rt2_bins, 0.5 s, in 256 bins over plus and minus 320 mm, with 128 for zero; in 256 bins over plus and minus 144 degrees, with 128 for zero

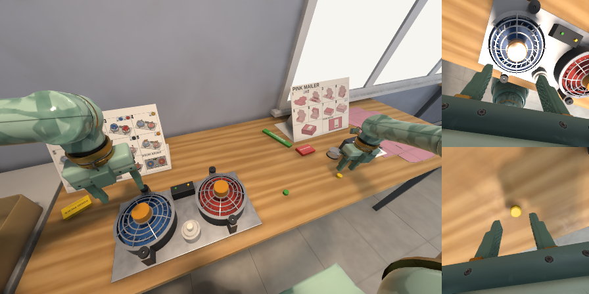R 377 -678 866, 1 0 -100, -26 -97 0, 44. L 428 128 1041, 0 0 -100, 16 -99 0, 70. Base. Camera 143 -28 1384, 70 -25 -67, -34 -94 0

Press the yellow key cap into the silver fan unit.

0 128 128 113 128 128 128 153 128 128 128 128 128 128 93 128 128 128
